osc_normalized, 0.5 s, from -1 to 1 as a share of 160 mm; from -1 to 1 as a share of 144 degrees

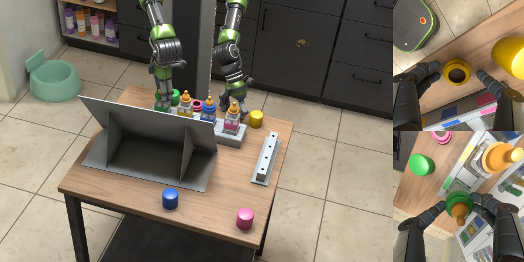R 528 -21 125, 0 3 -100, 89 46 2, 41, tips 0 -29 144, 12 28 146, -12 30 147. L 469 233 17, 0 0 -100, 75 66 0, 65, tips 0 42 146, 12 -40 147, -12 -40 146. Base. Camera 1981 179 1299, -74 -4 -68, -9 99 4

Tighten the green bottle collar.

[0.004, 0.006, -0.001, -0.001, -0.001, -0.425, 0.58, 0.000, 0.000, 0.000, 0.000, 0.000, 0.000, 0.000, 0.000, 0.000, -0.001, -0.002, 0.001, 0.000, 0.000, 0.000, -0.03, 0.000, 0.000, 0.000, 0.000, 0.000, 0.000, 0.000, 0.000, 0.000, 0.000, 0.000, 0.000]
